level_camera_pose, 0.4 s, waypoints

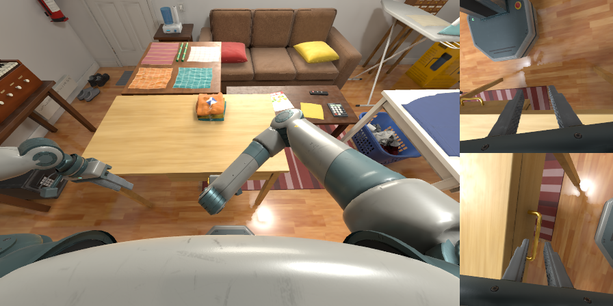R -52 704 262, 0 87 50, 2 50 -87, 30. L -425 591 215, 26 97 0, -97 26 1, 50. Base. Head 0 57. Camera 1444, 0 84 54, 100 0 0
R487676316500587550502550413030 L394648304526597500403526501050 B500500500 E500500

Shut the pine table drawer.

R488669310501591541499541409053 E500499
